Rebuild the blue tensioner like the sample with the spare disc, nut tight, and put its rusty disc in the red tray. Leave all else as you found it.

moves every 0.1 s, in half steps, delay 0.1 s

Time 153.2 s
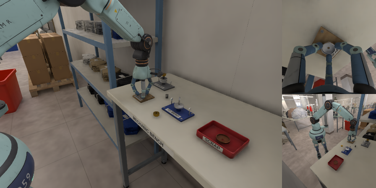C527 R502593427500600500418500442036t500472647i522513646m478513646e451484375

R511438488509508488500t500504499i495497498m506496498
R523424477519514481500t500504499i496498499m505497498
R540428458519516479500t500501502i501501503m500500503
R544452454513512485500t500501502i501501503m499501503
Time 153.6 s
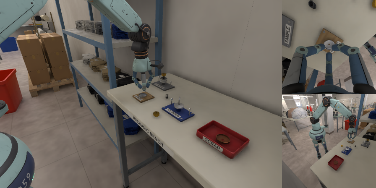C527 R505581425508599507416510447019t500479645i514508644m487508644e447473368

R527480475506506492500t500502501i500500502m500500502
Rt500504500i497498500m504498500
Rt500505500i496498500
Rt500504500i496498500m504498500
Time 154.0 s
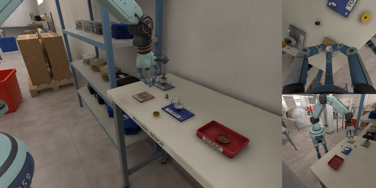C527 R511574419516598513414520453017t500482646i515509646m487508647e445467362

Rt500505500i496498500m504498500
Rt500505500i496498500m504498500
R500500500t500504500i496497500m504497500
Rt500505500i496497500m504497500
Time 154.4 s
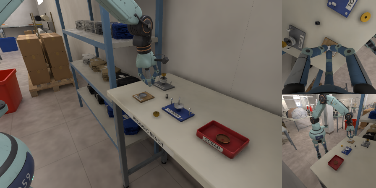C527 R511574419516598512414520453006t500488646i510506646m492505647e445468362

R500500500t500498500i503501500m498501500
R492510510496496506500t500484500i514509500m484509500
R479520523489492512500t500478500i519512500m479512500
R473530531487490513500i516509500m483510500
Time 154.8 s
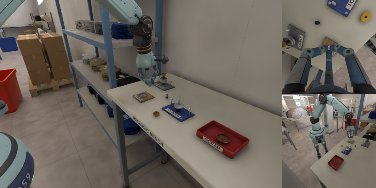C527 R510575420514598511414518452011t500485647i512507647m490506647e446469363

R473534531489492514500i509505500
R477540527489492512500t500497500
R481542519489492512500t500497500i503501500m497502500
R487530511494494508500t500496500i503502500m497502500
